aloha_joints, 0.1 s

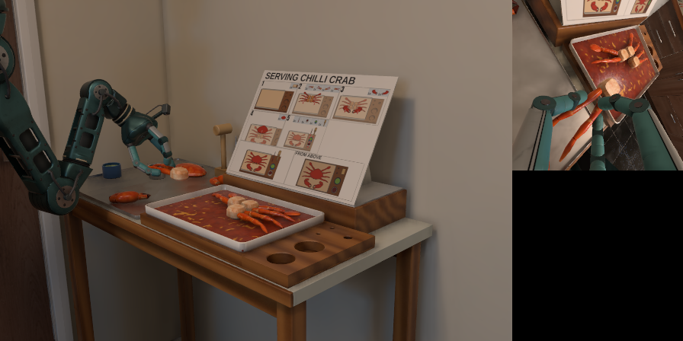R joints -6 17 137 -20 -109 126, 455 -99 119, 15 -68 -72, -88 -42 21, 27, tips 0 -27 152, 8 5 146, -24 14 152. Torso joints 611. Base. Camera -384 -1147 434, 72 64 -25, 66 -75 -2
[-0.103, 0.292, 2.396, -0.349, -1.900, 2.201, 0.18, 0.000, -0.027, 0.152, 0.008, 0.005, 0.146, -0.024, 0.014, 0.152, 0.611, 0.000, 0.000, 0.000]

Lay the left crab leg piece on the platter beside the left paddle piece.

[0.066, 0.287, 2.402, -0.239, -1.876, 2.126, 0.08, 0.000, -0.013, 0.146, 0.008, 0.005, 0.145, -0.009, 0.004, 0.146, 0.611, 0.000, 0.000, 0.000]
